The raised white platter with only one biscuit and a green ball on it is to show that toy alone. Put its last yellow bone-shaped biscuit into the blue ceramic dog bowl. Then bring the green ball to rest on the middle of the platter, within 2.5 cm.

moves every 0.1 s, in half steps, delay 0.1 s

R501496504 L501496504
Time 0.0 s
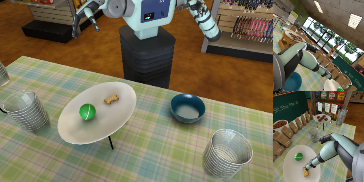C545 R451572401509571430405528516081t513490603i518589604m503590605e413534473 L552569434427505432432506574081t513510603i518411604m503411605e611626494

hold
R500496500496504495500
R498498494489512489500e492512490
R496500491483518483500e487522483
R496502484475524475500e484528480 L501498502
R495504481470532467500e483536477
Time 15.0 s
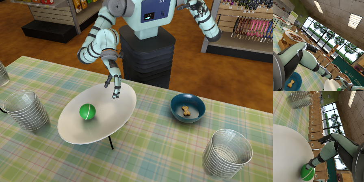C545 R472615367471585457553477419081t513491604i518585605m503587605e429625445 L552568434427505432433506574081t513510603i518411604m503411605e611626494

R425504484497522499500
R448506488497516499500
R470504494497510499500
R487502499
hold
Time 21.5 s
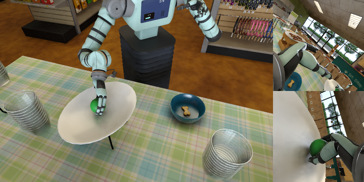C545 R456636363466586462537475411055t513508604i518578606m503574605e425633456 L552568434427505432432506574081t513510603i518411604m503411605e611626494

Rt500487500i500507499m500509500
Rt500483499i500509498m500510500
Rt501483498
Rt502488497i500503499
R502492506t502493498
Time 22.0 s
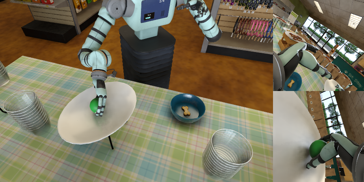C545 R456635363466586462537475411081t511492604i518589604m503584605e425633456 L552568434427505432432506574081t513510603i518411604m503411605e611626494

R508482510i500499501
R515464516t501502501i500498501
R520446524t500506502i500497501
R523432538i500497501
R524424551t499504501
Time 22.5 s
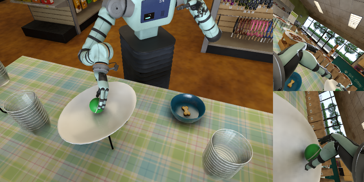C545 R459627367466586461537475411081t513491604i518586605m503585605e426632454 L552568434427505432432506574081t513510603i518411604m503411605e611626494

R520426559i500499500
R514434565500500500500
R508446561
R504460550
R502474533
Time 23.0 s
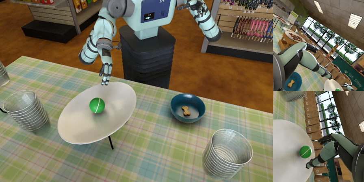C545 R463610382467586461538474411079t512493604i518585605m503585605e428631451 L552568434427505432432506574081t513510603i518411604m503411605e611626494

R501486515
hold
hold
hold
hold
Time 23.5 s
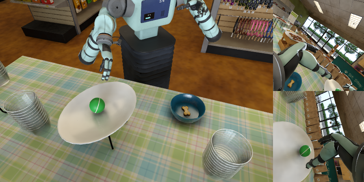C545 R463608385466586461537474411079t512493604i518585605m503585605e428630450 L552569434427505432432506574081t513510603i518411604m503411605e611626494

hold
hold
R501496504
hold
hold
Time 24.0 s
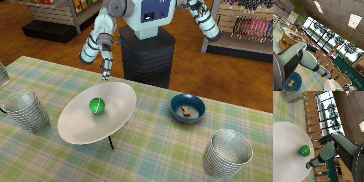C545 R463608385466586461537474411079t512493604i518585605m503585605e428630450 L552568434427505432432506574081t513510603i518411604m503411605e611626494

done
